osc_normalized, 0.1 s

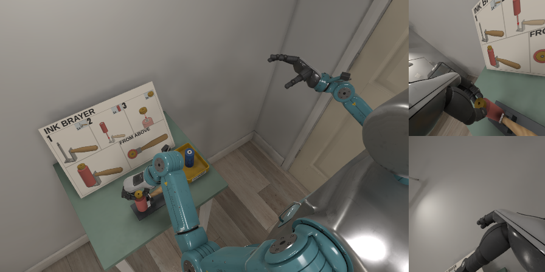R 466 -191 419, 30 95 4, 93 -30 19, 96, tips 15 -12 123, 21 106 124, 4 106 125. L 492 352 124, 0 0 -100, -43 -90 0, 18, tips 15 -32 124, 24 -65 125, 6 -65 125. Base. Camera 77 450 976, 45 -40 -80, -60 -80 6

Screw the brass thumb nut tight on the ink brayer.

[0.000, 0.000, 0.000, 0.000, 0.000, 0.000, -1.00, 0.000, 0.000, 0.000, 0.000, 0.000, 0.000, 0.000, 0.000, 0.000, 0.001, 0.001, -0.003, -0.005, 0.005, -0.330, 0.93, -0.001, 0.014, 0.011, 0.000, 0.000, 0.000, 0.001, -0.006, 0.005, 0.000, 0.000, 0.000]
